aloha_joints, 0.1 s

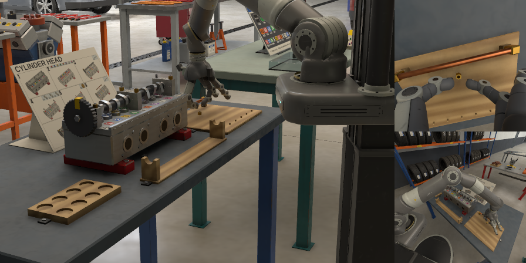R joints 43 60 -26 74 10 59 42, 396 -584 45, -4 -4 -100, -66 -75 5, 23, tips 0 -24 158, 30 124 158, 0 22 160, -30 125 157. Torso joints 807. Base. Camera 327 1646 614, 3 -96 -29, -100 -3 -1
[0.756, 1.054, -0.460, 1.287, 0.174, 1.036, 0.726, 0.15, 0.000, -0.024, 0.158, 0.030, 0.124, 0.158, 0.000, 0.022, 0.160, -0.030, 0.125, 0.157, 0.807, 0.000, 0.000, 0.000]

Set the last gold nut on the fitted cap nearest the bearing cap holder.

[0.761, 1.079, -0.451, 1.280, 0.186, 1.012, 0.726, 0.15, 0.000, -0.024, 0.158, 0.030, 0.125, 0.157, 0.000, 0.022, 0.160, -0.030, 0.124, 0.157, 0.807, 0.000, 0.000, 0.000]
